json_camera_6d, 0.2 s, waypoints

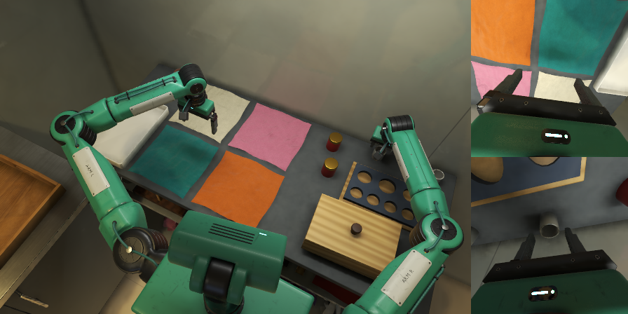R 546 -34 1296, 15 29 94, -88 -40 27, 63. L -125 -115 1206, 1 55 84, -88 -39 27, 110. Base. Camera 1132, -1 -55 -84
{"right": {"position": [0.546, -0.034, 1.296], "rotation": [-0.452, 0.871, -0.194, -0.879, -0.397, 0.266], "gripper": 0.063}, "left": {"position": [-0.125, -0.115, 1.206], "rotation": [-0.476, 0.737, -0.480, -0.879, -0.393, 0.269], "gripper": 0.110}, "base": [0.000, 0.000, 0.000]}

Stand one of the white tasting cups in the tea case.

{"right": {"position": [0.547, -0.024, 1.312], "rotation": [-0.452, 0.871, -0.195, -0.879, -0.396, 0.266], "gripper": 0.060}, "left": {"position": [-0.125, -0.115, 1.206], "rotation": [-0.476, 0.737, -0.479, -0.879, -0.394, 0.268], "gripper": 0.110}, "base": [0.000, 0.000, 0.000]}
